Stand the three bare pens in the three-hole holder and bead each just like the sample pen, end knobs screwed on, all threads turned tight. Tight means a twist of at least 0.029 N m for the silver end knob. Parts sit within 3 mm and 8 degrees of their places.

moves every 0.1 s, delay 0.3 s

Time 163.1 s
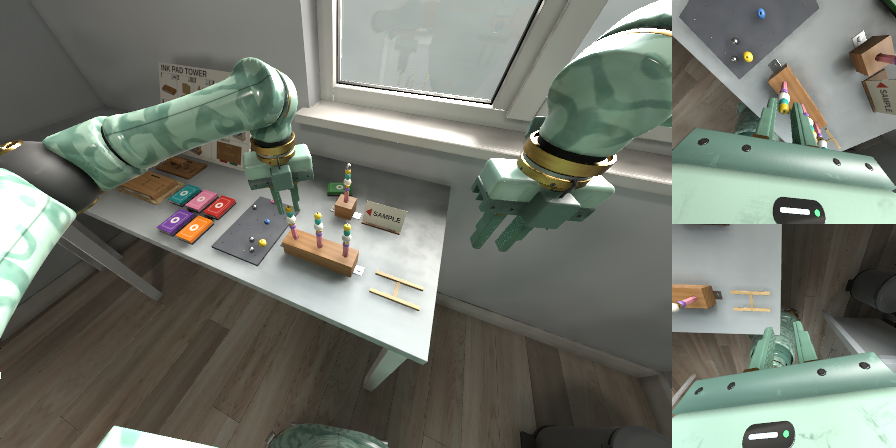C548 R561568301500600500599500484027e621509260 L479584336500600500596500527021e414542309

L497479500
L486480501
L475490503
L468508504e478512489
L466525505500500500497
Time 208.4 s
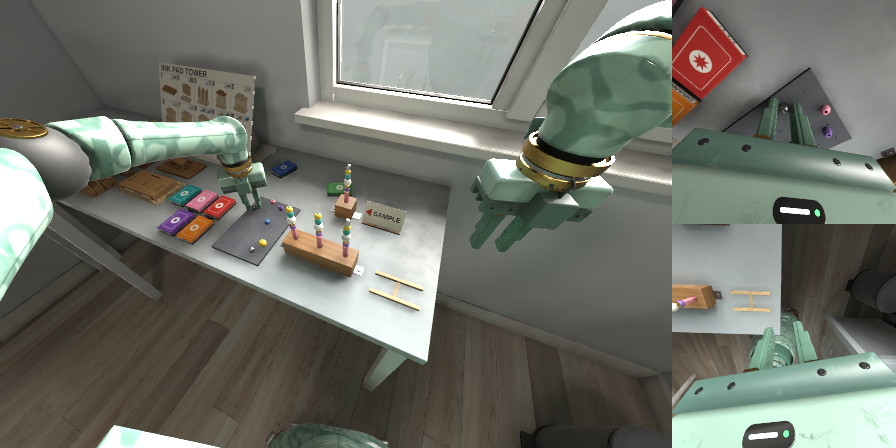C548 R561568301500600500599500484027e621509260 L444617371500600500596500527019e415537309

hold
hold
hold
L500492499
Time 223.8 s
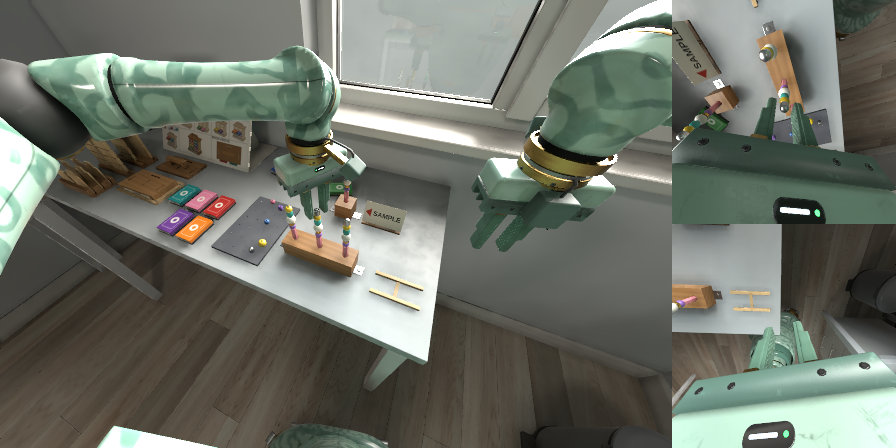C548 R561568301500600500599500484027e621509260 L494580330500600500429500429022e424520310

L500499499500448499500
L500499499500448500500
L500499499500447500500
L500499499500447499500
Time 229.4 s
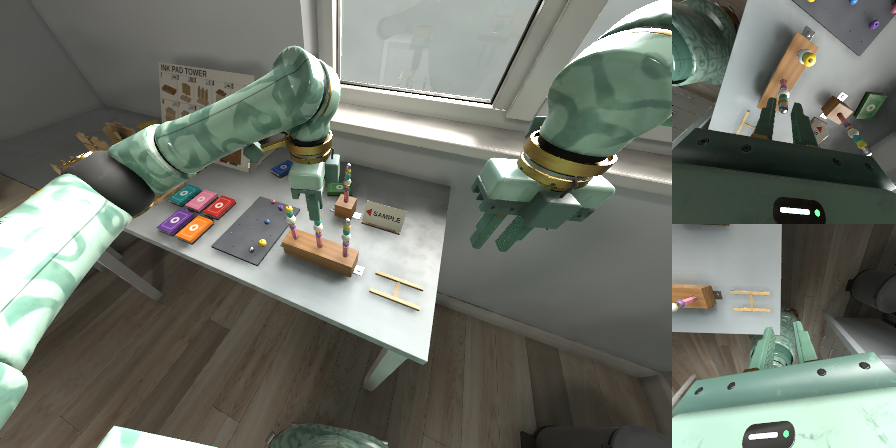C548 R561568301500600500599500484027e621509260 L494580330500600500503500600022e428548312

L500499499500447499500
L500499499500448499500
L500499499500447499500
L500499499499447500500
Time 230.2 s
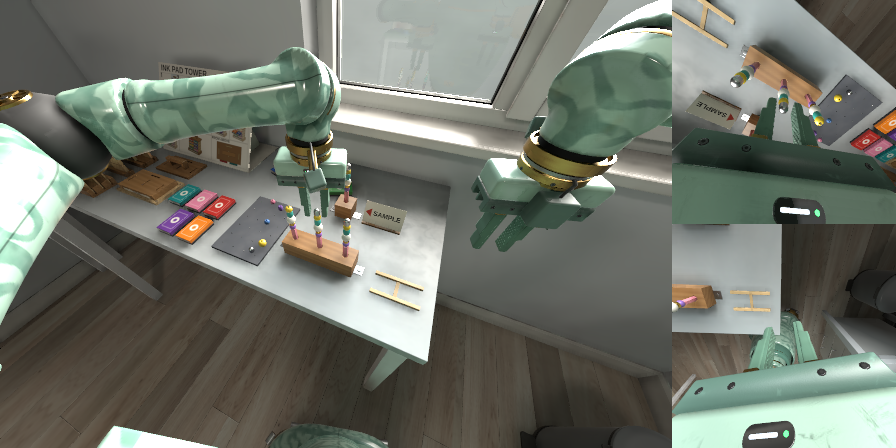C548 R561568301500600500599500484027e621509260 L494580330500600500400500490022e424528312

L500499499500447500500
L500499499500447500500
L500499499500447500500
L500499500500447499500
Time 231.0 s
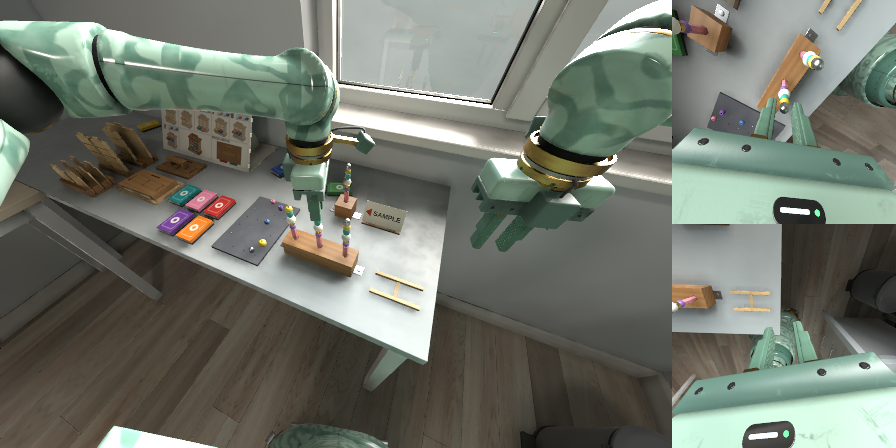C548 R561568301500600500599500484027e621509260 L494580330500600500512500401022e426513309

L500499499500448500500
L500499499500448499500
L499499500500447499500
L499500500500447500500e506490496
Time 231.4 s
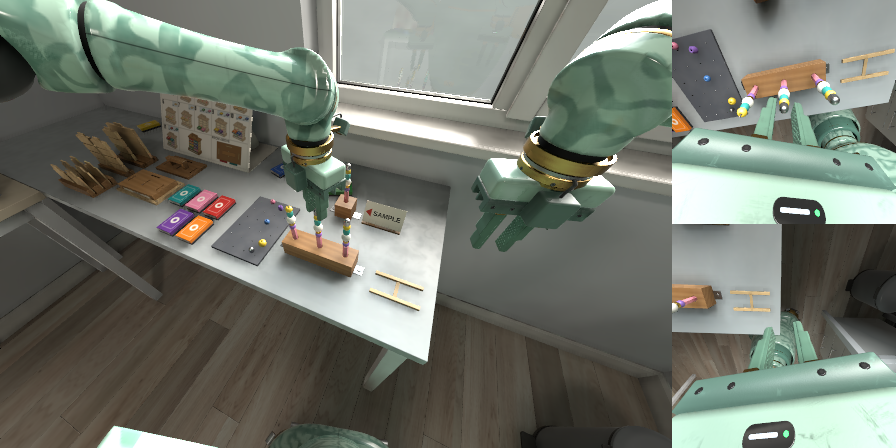C548 R561568301500600500599500484027e621509260 L494580330500600500573500431022e428507307

L500499499500448500500e500498499
L500500499500447499500e499502501
L500500499500451499500e500500500
L500499499500469500500
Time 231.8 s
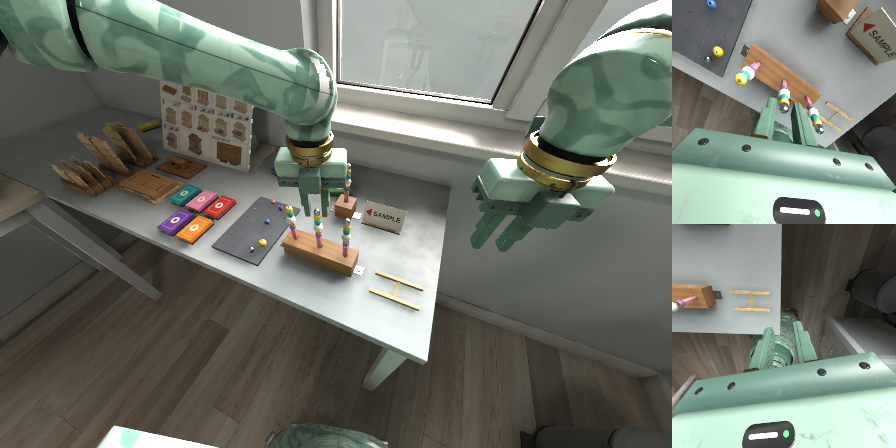C548 R561568301500600500599500484027e621509260 L494580330499600500600500504022e431500304

L500499499500489500500
hold
hold
L500499500500501500485
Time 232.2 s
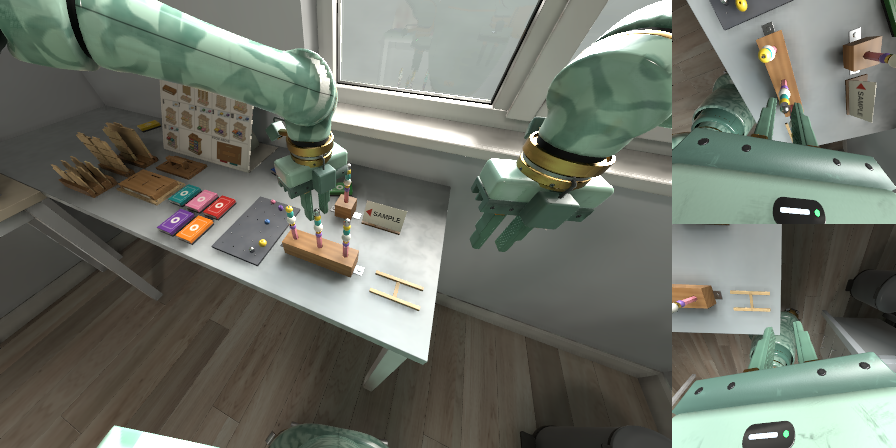C548 R561568301500600500599500484027e621509260 L494580330500600500582500558022e431500304

L500499500
L500499500500500500500
hold
L500500500500504500500
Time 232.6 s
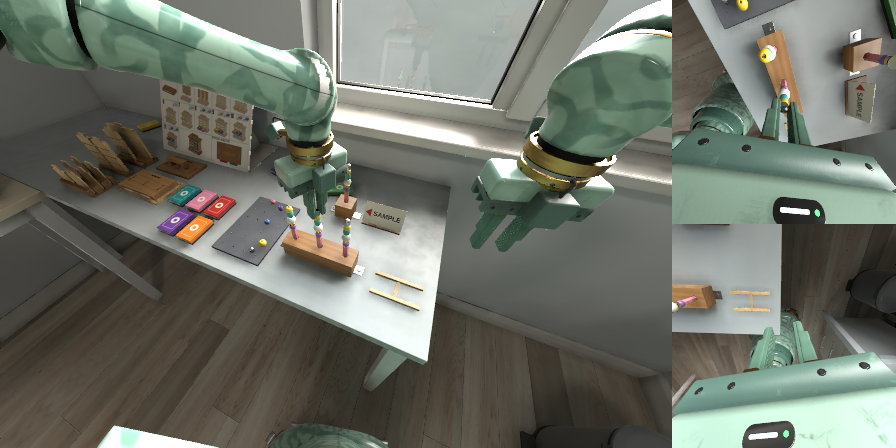C548 R561568301500600500599500484027e621509260 L494580330500600500582500558011e431500304

L500500500500522500500
L500500500500542500500
L499499499500551500500
L499499499501552500500
L500500500501552500500
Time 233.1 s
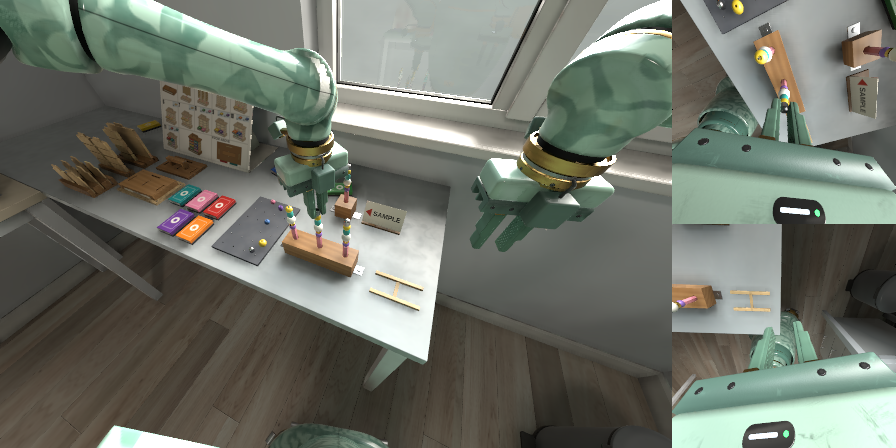C548 R561568301500600500599500484027e621509260 L494580330500600500589500546011e431502305

L500500500500553501500
L500500500500553501500
L500500500500553500500
L500499499501553500500
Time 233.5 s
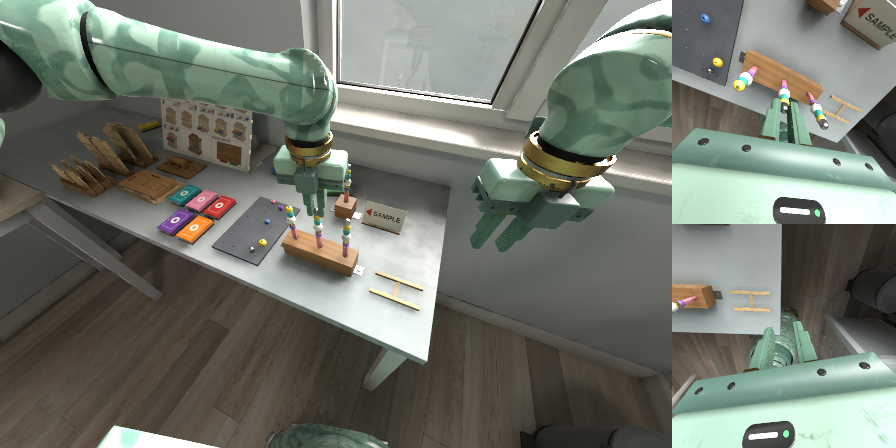C548 R561568301500600500599500484027e621509260 L494580330500600500592500461011e426512309

L500499499501553500500
L500500500501553501500
L500500500500552501500
L500500500500552501500
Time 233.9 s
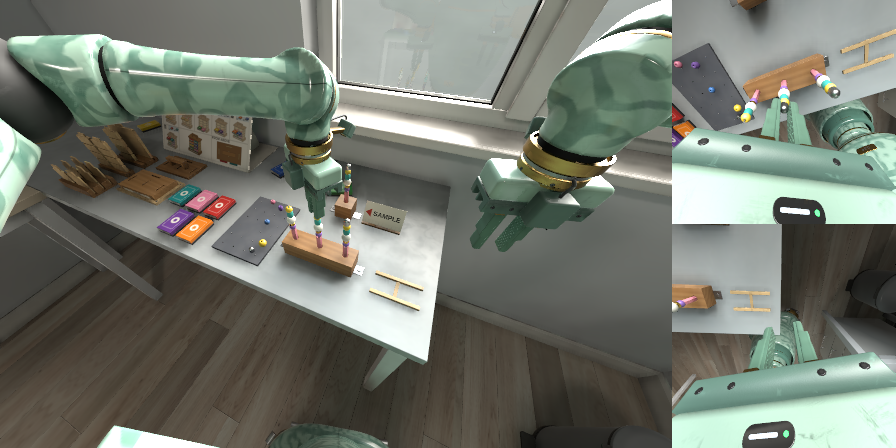C548 R561568301500600500599500484027e621509260 L494580330500600500545500411011e425519310

L500500500501553500500
L500500499501553500500
L499500499501553500500
L500499499500553500500
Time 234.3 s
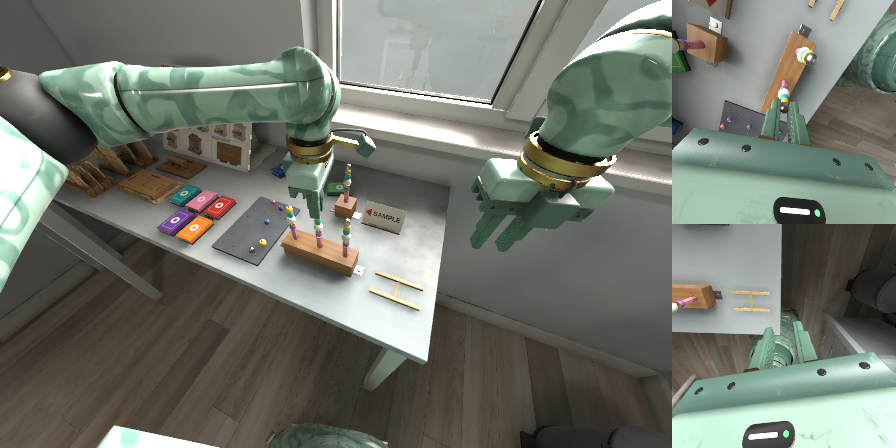C548 R561568301500600500599500484027e621509260 L494580330500600499468499405011e424526312

L500499500500553501500
L500500500501552501500e504521501
L500500499501553500500
L500500499500553500500
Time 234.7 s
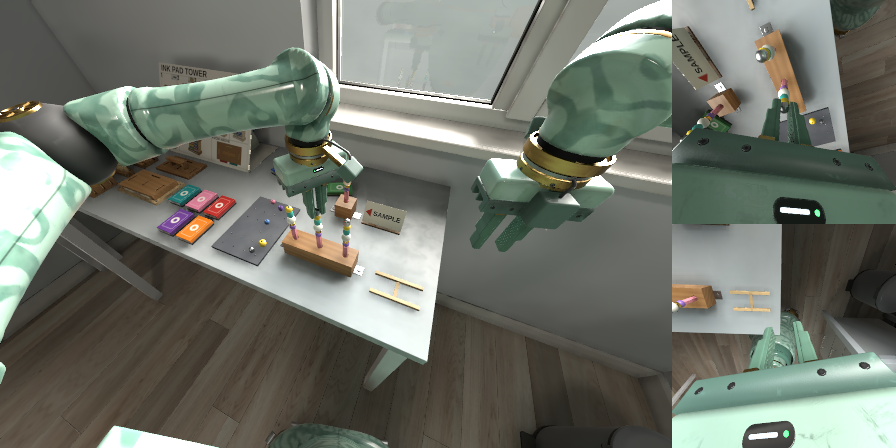C548 R561568301500600500599500484027e621509260 L494580330500600500409500458011e424534312

L499500500500552501500
L499500500500552501500
L500500499501553500500e503510500
L500500499501553500500e501503500
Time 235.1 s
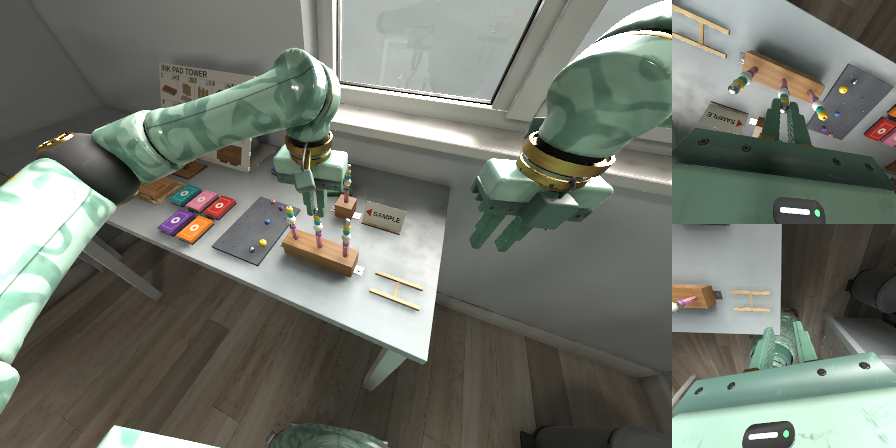C548 R561568301500600500599500484027e621509260 L494580330500600500410500544011e427544313

L500500499501553501500e500500500
L500499500500553501500e501500500
L500499500500550500511
L499499500500531500500
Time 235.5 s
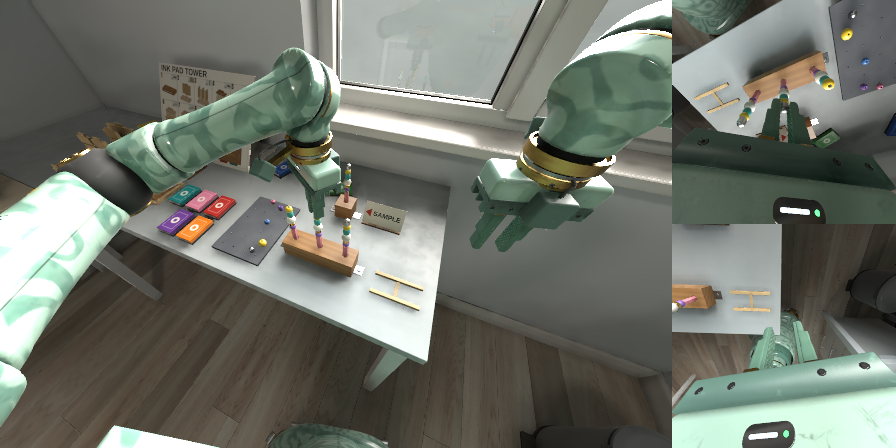C548 R561568301500600500599500484027e621509260 L494580330500600500469500595011e427547313

hold
L500500499
L500500499500496500500
L500500499500478500500
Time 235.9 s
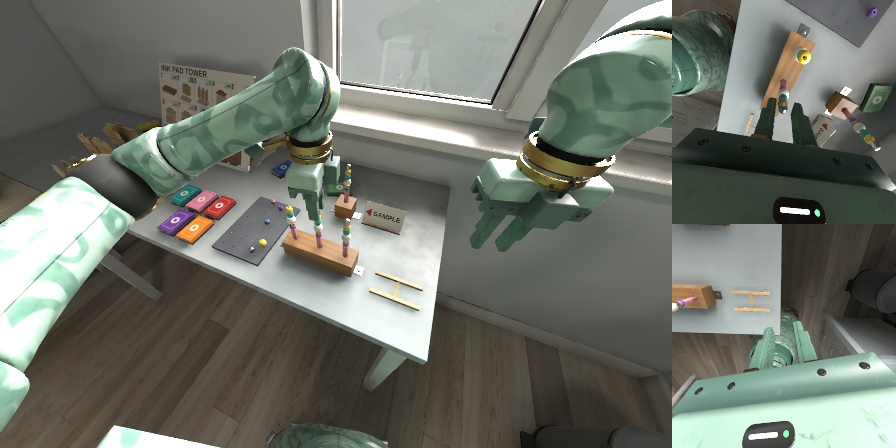C548 R561568301500600500599500484027e621509260 L494580330500600500526500597022e428549312

L500499499500458500500
L500499500500449499500
L500499500500447499500
L500499499500447500500
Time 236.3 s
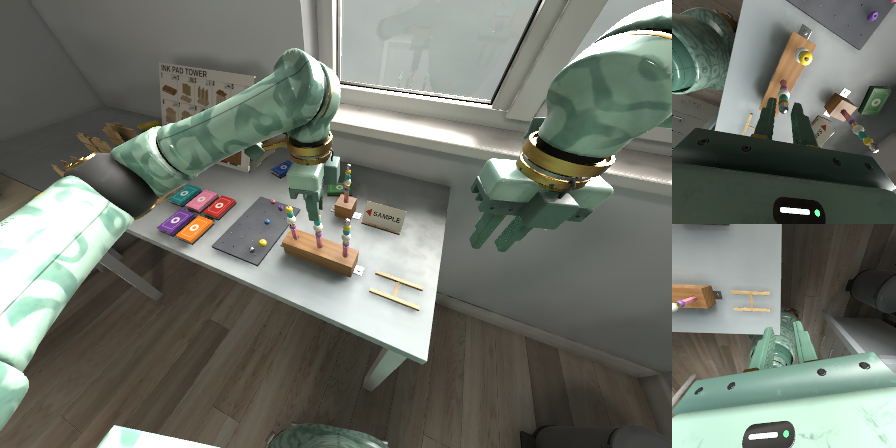C548 R561568301500600500599500484027e621509260 L494581330500600500503500600022e427545313

L500499499500447500500
L500499499500447499500
L500499499500447499500
L500499500500447499500
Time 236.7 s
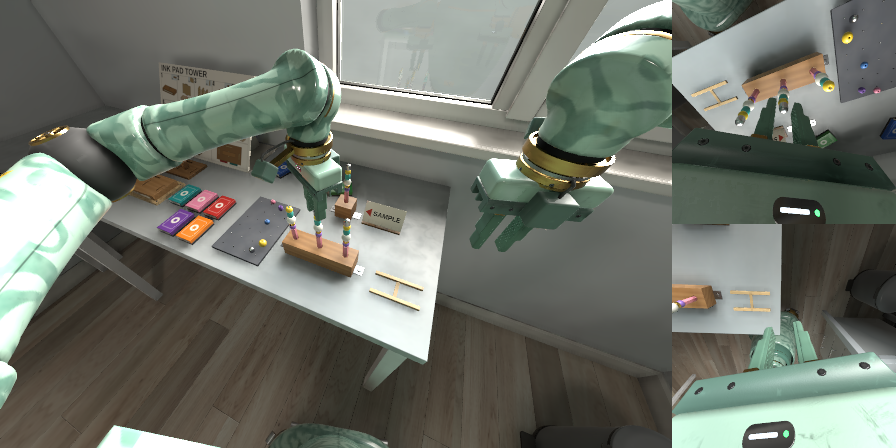C548 R561568301500600500599500484027e621509260 L494581330500600500438500579022e426539313

L500499500500447500500
L500499499499447500500
L500499499500448499500
L500499499500448499500
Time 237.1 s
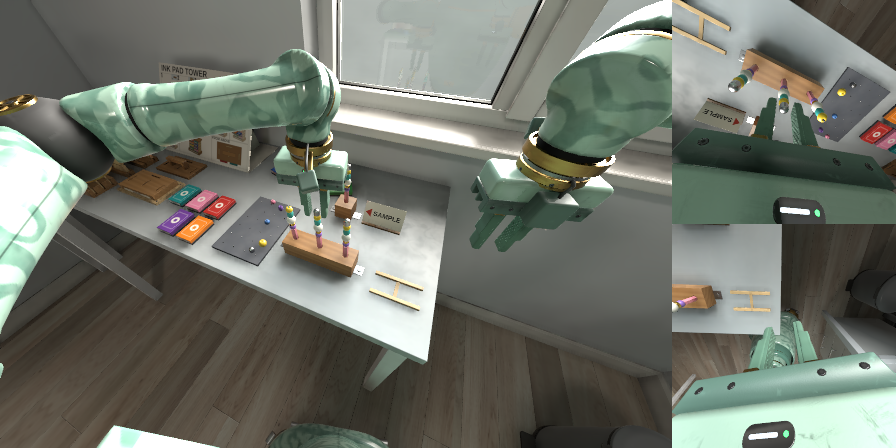C548 R561568301500600500599500484027e621509260 L494581330500600500400500501022e424529312

L500499499500447500500
L500499500499447500500
L500499500500447499500
L500499499500448499500
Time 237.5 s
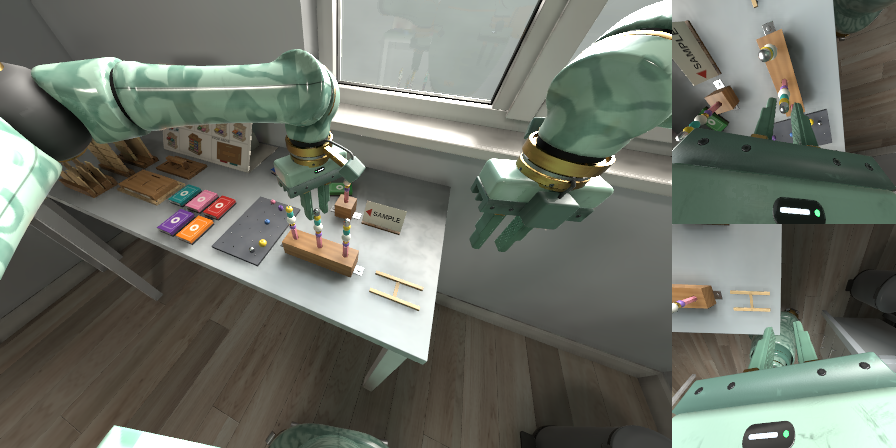C548 R561568301500600500599500484027e621509260 L494581330500600500429500429022e425521311

L500499499500448500500
L500499499499447500500
L500499499499447500500
L499499500500447500500
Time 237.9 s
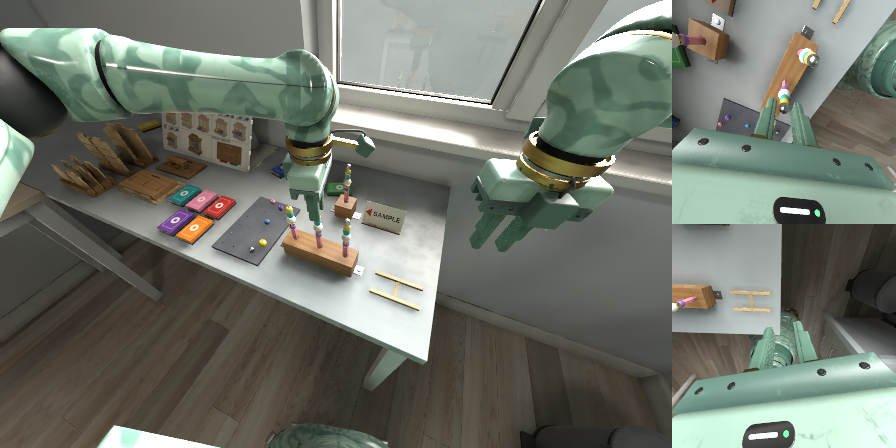C548 R561568301500600500599500484027e621509260 L494581330500600500501500400022e426513309

L500500499500448499500
L500500499500448499500
L500499499500447500500
L500499500500447500500e504491496
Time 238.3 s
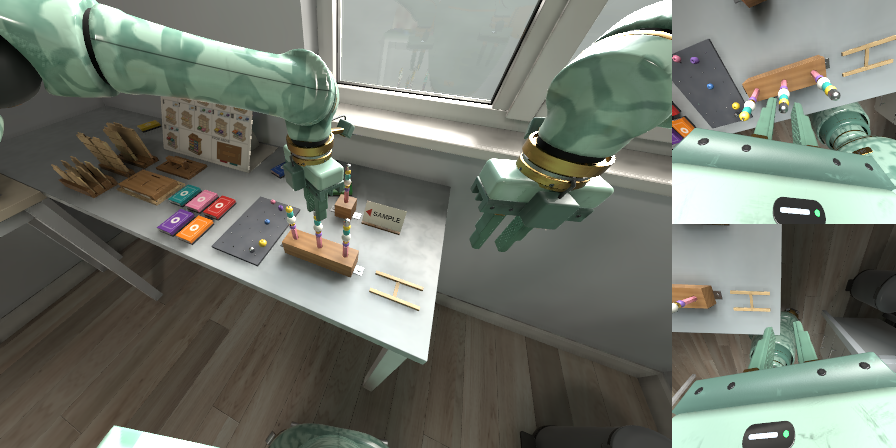C548 R561568301500600500599500484027e621509260 L494580330500600500572500431022e429505306

L500499500500447499500e501498499
L499500500500447499500e500500500
L499499499500451500500e499502501
L500499498500470500500
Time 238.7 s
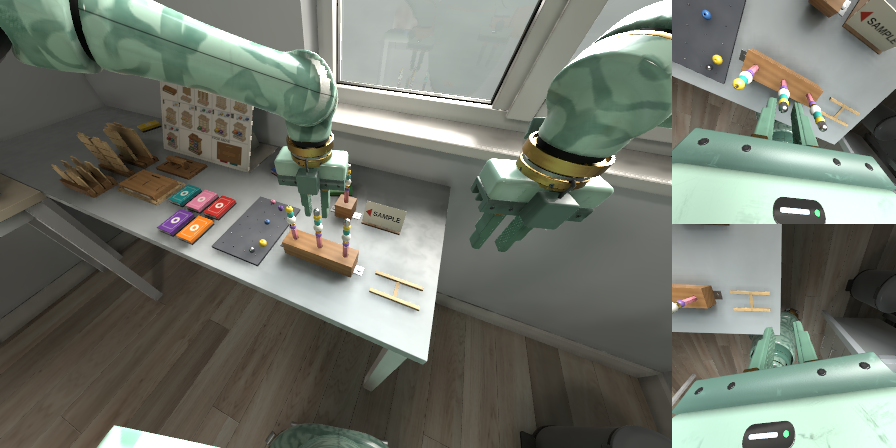C548 R561568301500600500599500484027e621509260 L494580330500600500600500504022e431501304

L500500499500489500500
hold
L500499500
L500499500500501500485
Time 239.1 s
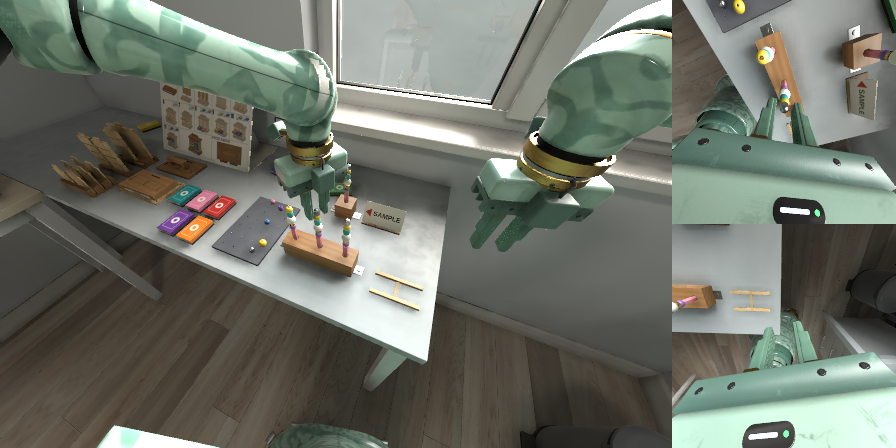C548 R561568301500600500599500484027e621509260 L494580330500600500583500556022e431501304

hold
L499499500500504500500
L499499500500521500500
L500499500500540500500
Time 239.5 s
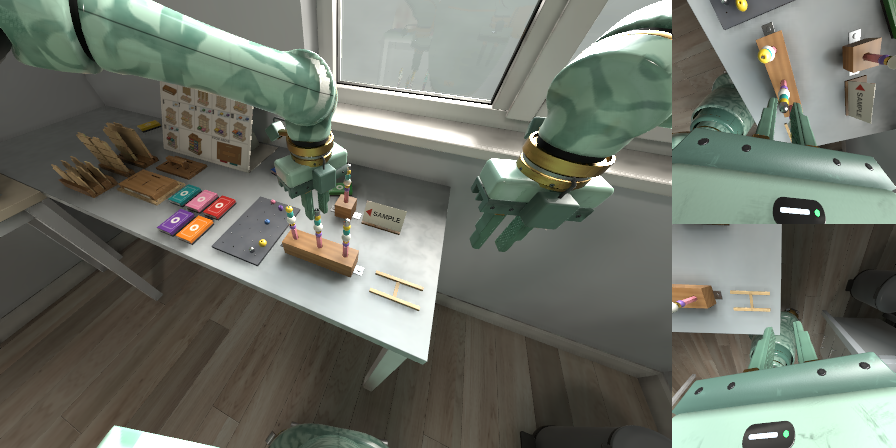C548 R561568301500600500599500484027e621509260 L494580330500600500582500557011e431501304

L500500499500550500500
L499500499500551500500
L500500499500551500500
L500500500501551501500
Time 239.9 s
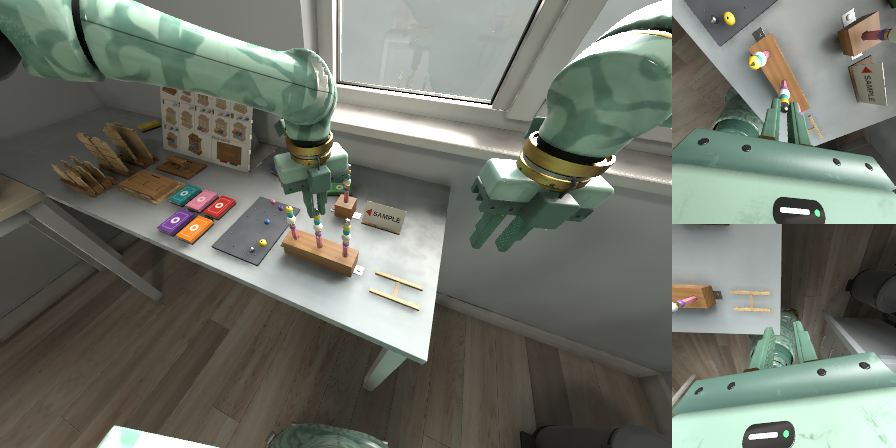C548 R561568301500600500599500484027e621509260 L494580330500600500598500520011e428507307

L500500500501551501500
L500500499500551501500
L500499499500551500500
L500499500500552500500
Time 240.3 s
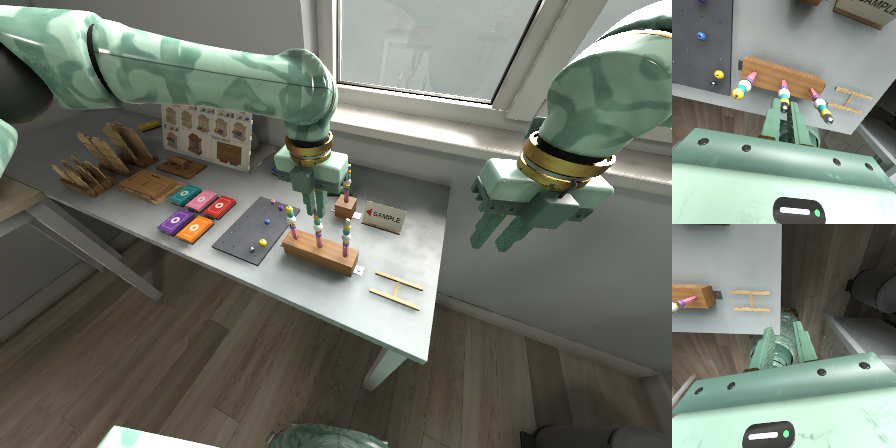C548 R561568301500600500599500484027e621509260 L494580330500600500589500454011e426513309

L500500500501551500500
L500500499501551501500
L500500499501551501500
L500500500500551500500
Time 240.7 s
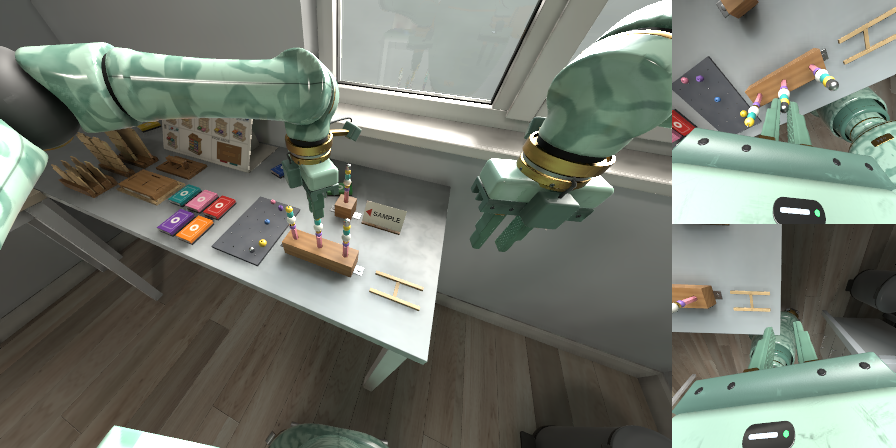C548 R561568301500600500599500484027e621509260 L494580330500600499522499402011e424523311

L500500500500551500500
L500499499501551500500
L500499499501551501500
L500500499501550501500
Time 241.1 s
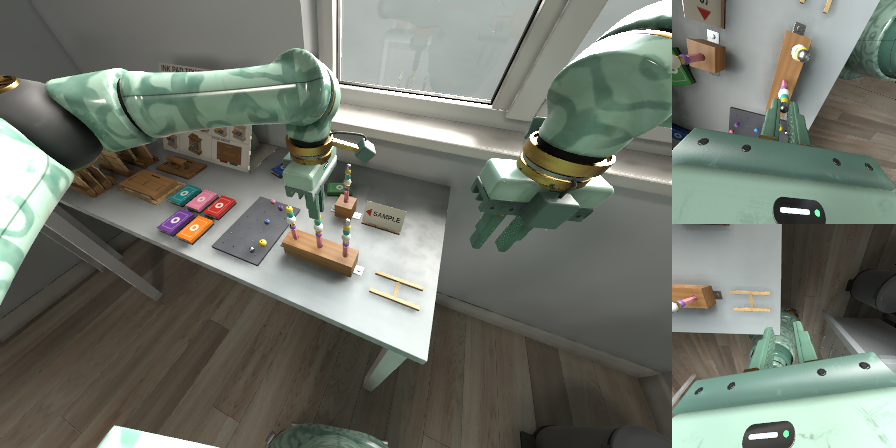C548 R561568301500600500599500484027e621509260 L494581330500600500456500410011e424528312

L500500499500542500500e502518501
L500500500500535500500
L500500500500531500500
L500500499501531500500
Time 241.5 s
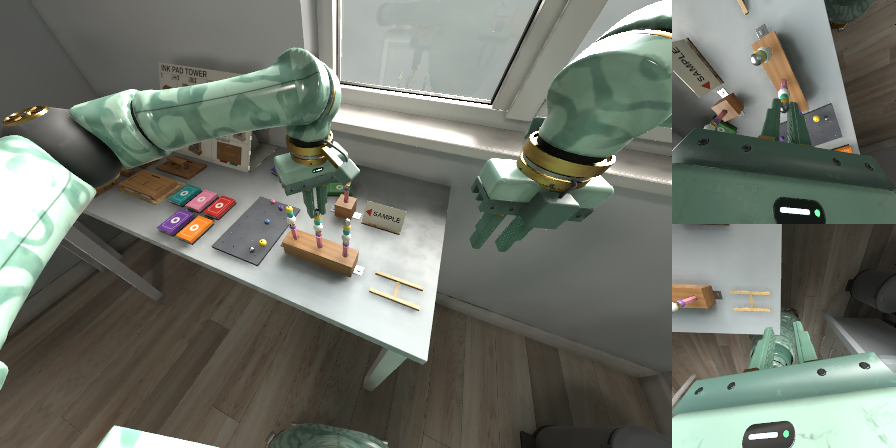C548 R561568301500600500599500484027e621509260 L494580330500600500406500466011e425535313

L500500499501531500500
L499500500500530501500
L499500500500530501500
L500500499500529500500
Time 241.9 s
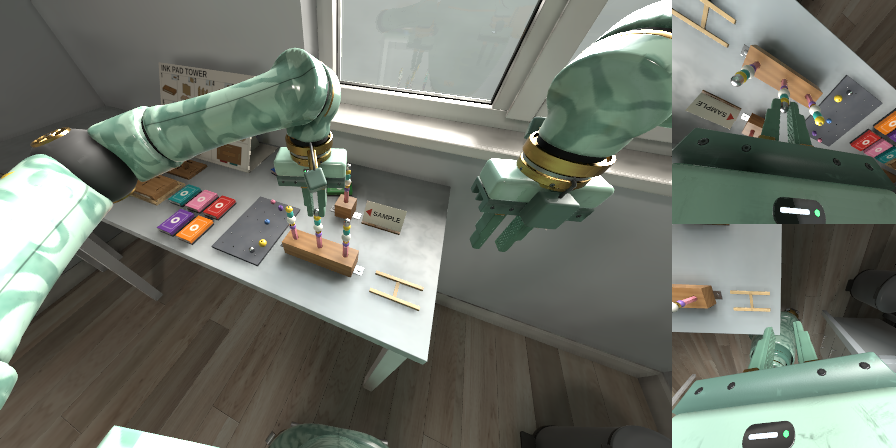C548 R561568301500600500599500484027e621509260 L494580330500600500401500515011e426541313

L500500499501523500500
L500499500501515500500
L500499500500511500500
L500499500500510500500
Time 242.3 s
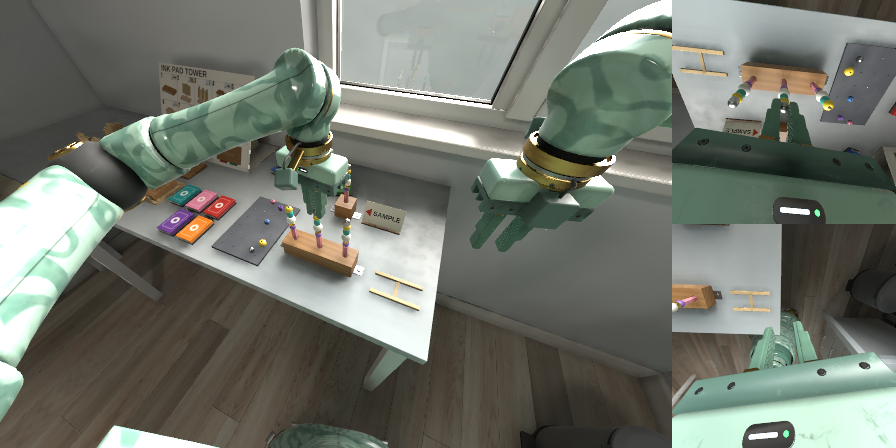C548 R561568301500600500599500484027e621509260 L494581330500600500420500561011e427546313

L500500499500510500500
L500500499500510500500
L499500499500510500500e500499500
L499499500500510500500
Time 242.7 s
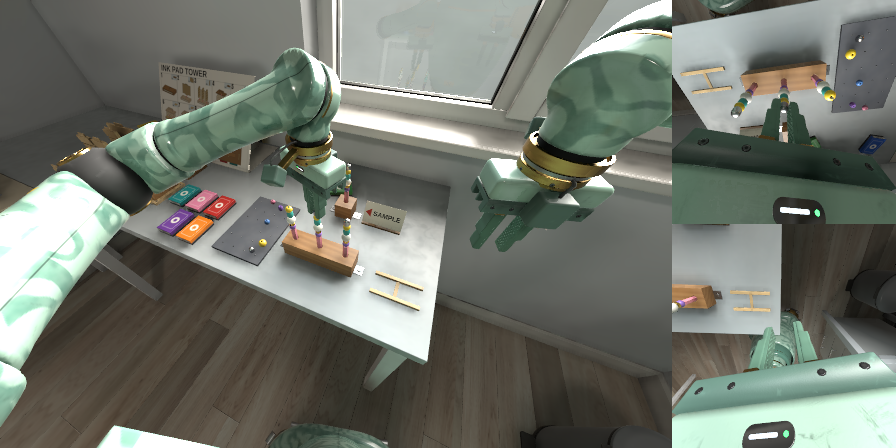C548 R561568301500600500599500484027e621509260 L494580330500600500431500572011e427547313

L499499500500510500500
L500499499500499500500
hold
hold
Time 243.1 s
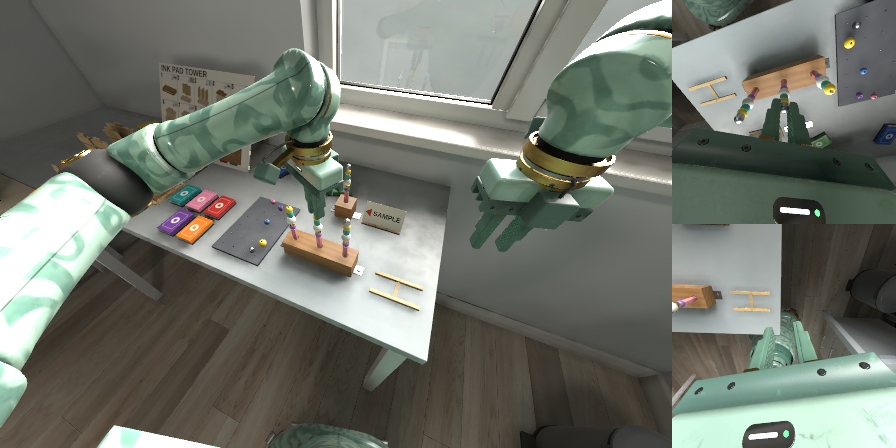C548 R561568301500600500599500484027e621509260 L494581330500600500443500582011e427547313

hold
hold
L500499499500494500500
L500500499500489500500
L500500499500491500500
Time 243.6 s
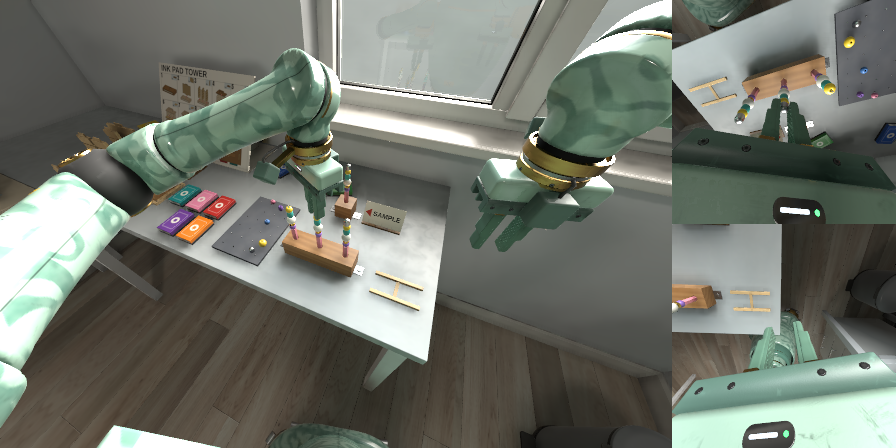C548 R561568301500600500599500484027e621509260 L494581330500600500442500581011e427547313

L500499499500497500517
hold
L500499499500500500500
hold
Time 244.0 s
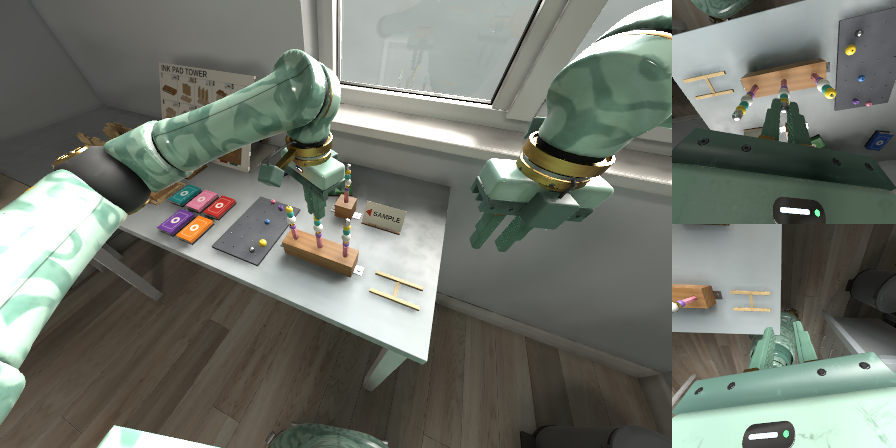C548 R561568301500600500599500484027e621509260 L494581330500600500433500575011e427546313

L500500499500497500500
L500500500500481500500
L500499500500463500500
L500499499500454499500
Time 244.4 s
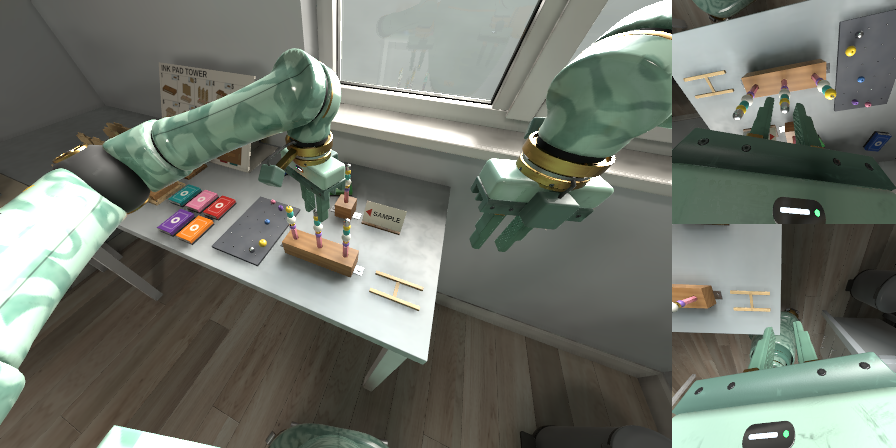C548 R561568301500600500599500484027e621509260 L494581330500600500432500573028e427546313

L500499499500453499500e496486500
L500499500499454500500
L500498500499457500500
L499490499500468500500
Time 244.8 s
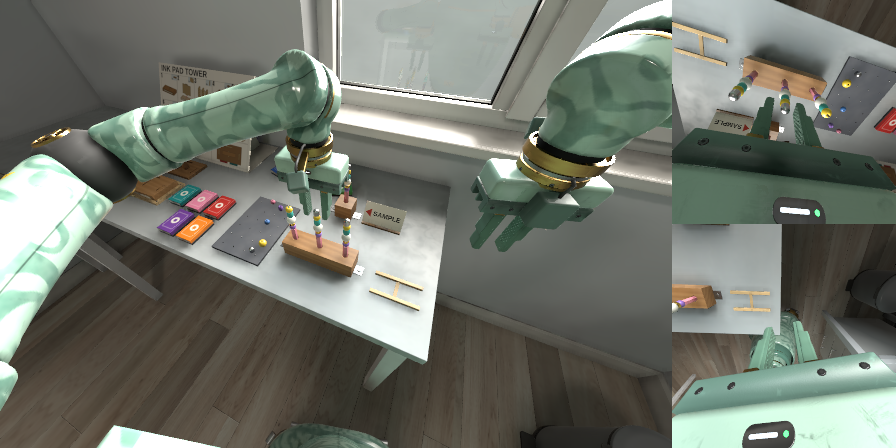C548 R561568301500600500599500484027e621509260 L494581330500600500404500528028e426541313

L497481498500481500500
L492479495500485500500
L484482493500483500497
L476492492500482500500
